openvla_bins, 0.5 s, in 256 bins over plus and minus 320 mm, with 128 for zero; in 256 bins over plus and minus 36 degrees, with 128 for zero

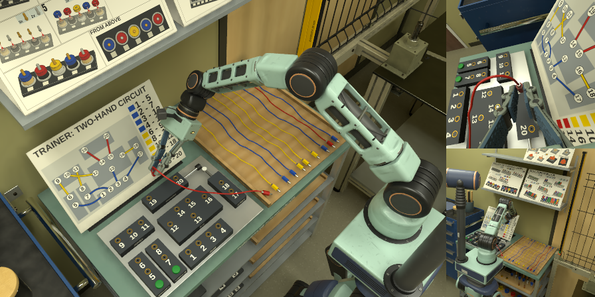R -195 54 1266, -49 83 29, -73 -56 39, 13. Base. Camera 1208, 1 -61 -80

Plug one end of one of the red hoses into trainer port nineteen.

120 149 143 123 130 132 1 128 128 128
